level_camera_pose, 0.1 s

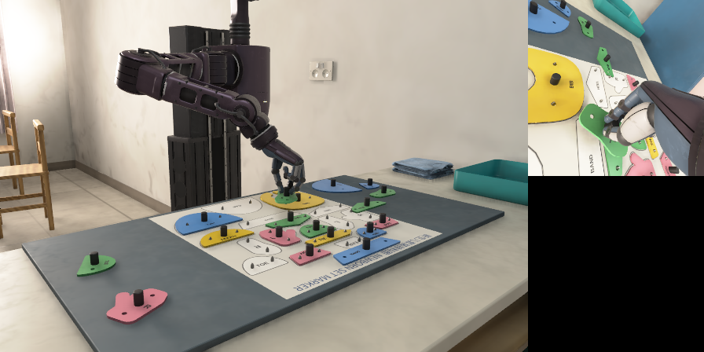R 54 255 964, 0 100 0, 100 0 -4, 6, tips 13 26 105, 20 42 105, 6 48 105, -9 35 51, -18 34 46. Base. Camera 333, 0 23 97, 100 0 0
R514564491500600500600500496006t500500500i500500500m500500500r500500500l500500500 B500500500

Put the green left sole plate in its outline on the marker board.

R520564489500600499599500514000t502508498i500501500m500495498r500501499l500500499
